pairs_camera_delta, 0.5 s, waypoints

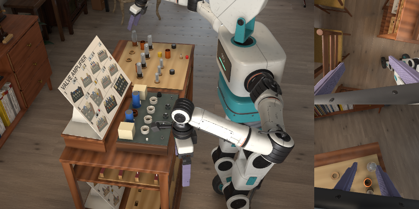R -148 -478 2210, -30 58 76, 52 -56 64, 54. L 86 215 1259, 4 76 65, -13 -64 76, 128. Base. Camera 1233, -4 -76 -65

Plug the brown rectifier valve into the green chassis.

R: position x=-2 y=-3 z=+38 rotation rx=+1.0 ry=+0.5 rz=+1.1 | L: position x=+0 y=+0 z=+0 | base forward=+0 left=+0 turn_left=+0.0
